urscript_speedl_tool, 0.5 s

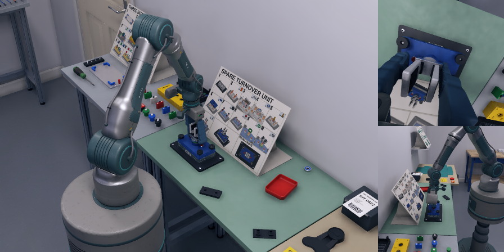R -17 1272 1722, 0 100 -1, -57 0 82, 66. Base. Camera 2218, -1 58 81, 100 2 0

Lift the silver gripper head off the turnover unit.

speedl(in_tool([0.000, -0.001, 0.001, 0.00, 0.00, 0.00]), a=5)
rq_move(181)
set_base([0.000, 0.000, 0.000])
